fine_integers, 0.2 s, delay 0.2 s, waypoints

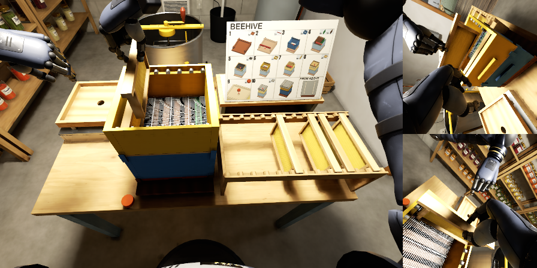R 533 144 452, 18 0 -98, -1 100 0, 8, tips 14 31 125, 16 62 126, 6 45 63, -10 43 56, -22 42 51. L 528 336 401, 43 0 -90, -2 100 0, 22, tips 15 -21 124, 15 -73 126, 6 -44 74, -10 -40 66, -22 -39 59. Base. Camera 123 -2 703, 59 -2 -81, -4 -100 0
53278,14429,45220,-192,29633,-37,751,1412,3136,12472,1603,6229,12592,648,4546,6313,-997,4313,5615,-2206,4207,5065,52754,33575,40141,-210,27017,13,2203,1469,-2123,12436,1500,-7288,12578,639,-4363,7404,-971,-3996,6587,-2172,-3924,5930,0,0,0

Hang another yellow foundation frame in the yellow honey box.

53306,14127,38979,-15,29635,-16,0,1814,5336,11772,1909,4091,11754,638,4412,6432,-1013,4294,5607,-2157,4168,5080,52725,33564,40162,-196,26997,20,2206,1477,-2075,12434,1491,-7310,12578,609,-4380,7387,-975,-3994,6597,-2156,-3919,5926,0,0,-1
